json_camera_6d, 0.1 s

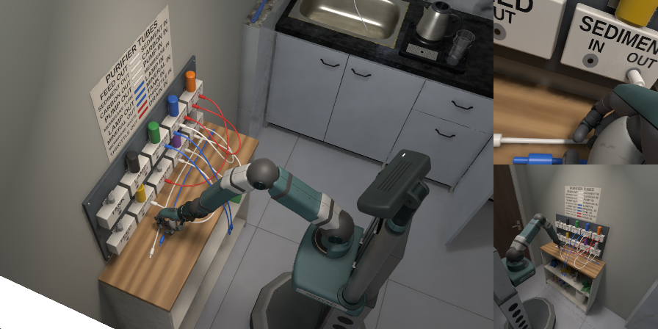R -326 259 1887, -30 77 56, -77 -54 34, 4, tips 17 32 106, 18 60 108, 7 43 74. Base. Camera 2517, 6 -59 -80
{"arm": {"position": [-0.326, 0.259, 1.887], "rotation": [-0.567, 0.330, -0.754, -0.768, -0.543, 0.340], "gripper": 0.004, "thumb": [0.017, 0.032, 0.106], "index": [0.018, 0.060, 0.108], "middle": [0.007, 0.043, 0.074]}, "base": [0.000, 0.000, 0.000]}

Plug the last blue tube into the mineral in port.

{"arm": {"position": [-0.329, 0.280, 1.905], "rotation": [-0.561, 0.335, -0.757, -0.773, -0.538, 0.335], "gripper": 0.005, "thumb": [0.018, 0.032, 0.106], "index": [0.017, 0.061, 0.108], "middle": [0.007, 0.043, 0.074]}, "base": [0.000, 0.000, 0.000]}
